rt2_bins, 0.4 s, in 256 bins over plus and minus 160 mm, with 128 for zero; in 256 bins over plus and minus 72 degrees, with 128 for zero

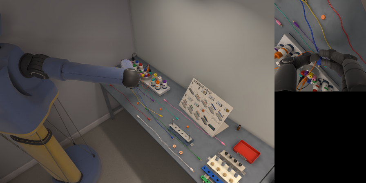R 573 -653 134, 29 -20 -94, -13 96 -24, 0, tips 0 -13 160, 15 4 158, -15 12 161. Base. Camera -709 -1126 1402, 67 24 -70, 23 -97 -10

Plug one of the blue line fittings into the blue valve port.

0 163 126 153 135 105 95 254 128 130 126 128 126 127 128 126 127 128 128 128
